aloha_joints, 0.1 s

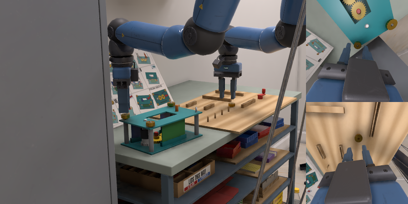R joints 32 4 86 1 -91 52, 405 -416 59, 0 1 -100, -99 -11 0, 32. L joints -18 20 75 0 -96 -133, 537 71 119, 0 0 -100, -50 87 0, 39. Torso joints 833. Base. Camera -204 1116 451, 51 -83 -24, -86 -51 -4
[-0.307, 0.352, 1.315, -0.001, -1.668, -2.314, 0.41, 0.558, 0.076, 1.500, 0.010, -1.580, 0.902, 0.34, 0.833, 0.000, 0.000, 0.000]

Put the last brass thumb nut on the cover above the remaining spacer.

[-0.306, 0.351, 1.315, -0.001, -1.669, -2.315, 0.41, 0.612, 0.098, 1.436, 0.003, -1.531, 0.753, 0.34, 0.833, 0.000, 0.000, 0.000]
